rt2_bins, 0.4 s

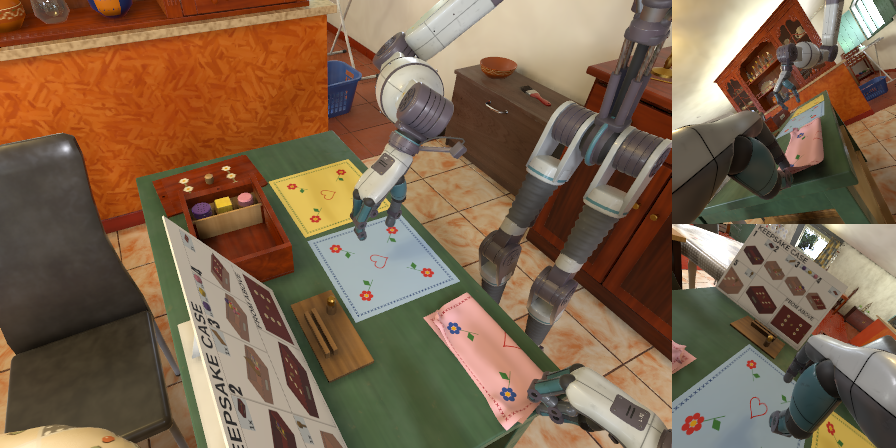R 600 -114 94, 1 1 -100, 100 -4 1, 33, tips 21 21 153, 21 95 154, 9 54 93. L 610 310 30, 8 -51 -86, -14 85 -51, 0, tips 22 -47 152, 25 -67 154, 9 -54 87. Base. Camera 1061 368 695, -44 -60 -67, -81 59 0

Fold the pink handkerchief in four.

0 128 128 128 128 128 128 184 128 128 128 128 128 128 128 128 128 128 127 129 131 129 128 255 128 125 127 129 131 127 128 128 124 128 128 128
